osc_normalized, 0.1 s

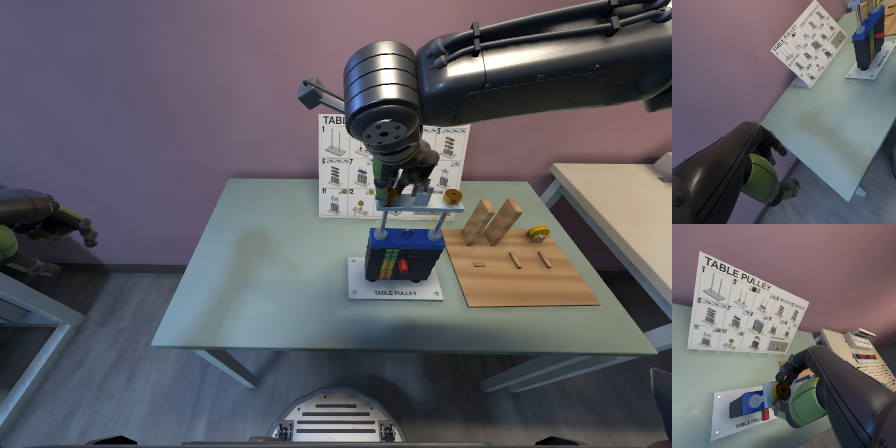R 424 -88 297, 1 0 -100, 80 -60 1, 24, tips 13 27 124, 24 65 125, 6 66 125, -10 41 57, -22 41 52. L 311 398 276, 0 -1 -100, -90 43 -1, 23, tips 15 -20 125, 15 -74 125, 6 -43 74, -10 -40 66, -21 -39 60. Base. Head 0 49. Camera 99 3 585, 66 0 -75, 0 -100 0

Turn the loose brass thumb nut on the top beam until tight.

[-0.004, 0.001, 0.001, -0.002, 0.003, 0.282, 0.36, 0.000, 0.000, 0.000, 0.000, 0.000, 0.000, 0.000, 0.000, 0.000, 0.000, 0.000, 0.000, 0.000, 0.000, 0.000, 0.000, 0.000, 0.000, 0.000, 0.000, 0.000, 0.52, 0.000, 0.000, 0.000, 0.000, 0.000, 0.000, 0.000, 0.000, 0.000, 0.000, 0.000, 0.000, 0.000, 0.000, 0.000, 0.000, 0.000, 0.000, 0.000, 0.000]
